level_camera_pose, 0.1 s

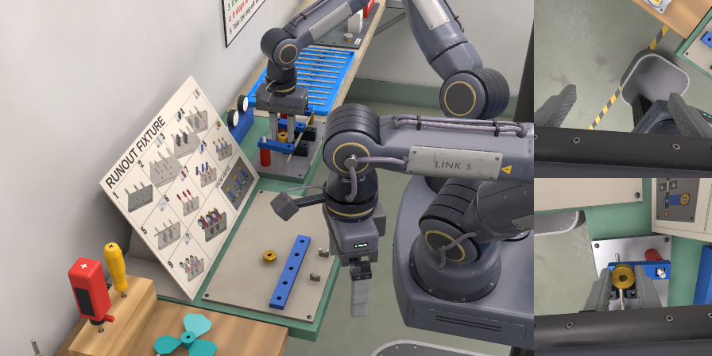R 2 858 1326, 0 100 0, -95 0 30, 27. L 83 665 667, 0 100 0, -15 0 99, 110. Base. Camera 1775, -2 59 80, 100 4 0
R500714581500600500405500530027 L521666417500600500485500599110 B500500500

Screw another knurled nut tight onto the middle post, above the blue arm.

R499713589500600500401500489001
